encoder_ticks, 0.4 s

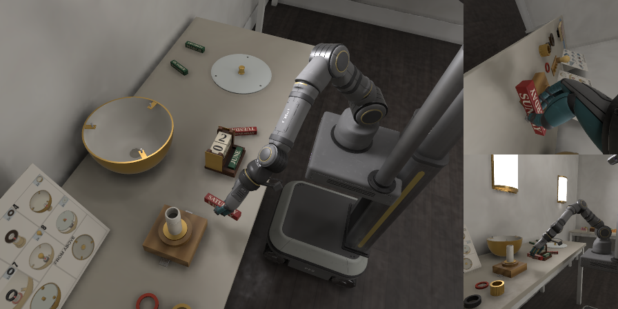R joints -21 39 48 98 -90 30 35, 381 452 867, 48 -9 -87, 19 98 0, 17, tips 13 24 104, 17 53 105, 3 53 105. Torso joints 467. Base. Camera 227 928 1759, 17 -59 -79, -94 -34 5
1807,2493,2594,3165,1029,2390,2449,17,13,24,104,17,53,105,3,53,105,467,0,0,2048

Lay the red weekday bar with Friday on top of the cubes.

2151,2548,2898,3202,1336,2358,1830,2,14,36,100,17,45,102,3,49,103,467,0,0,2048
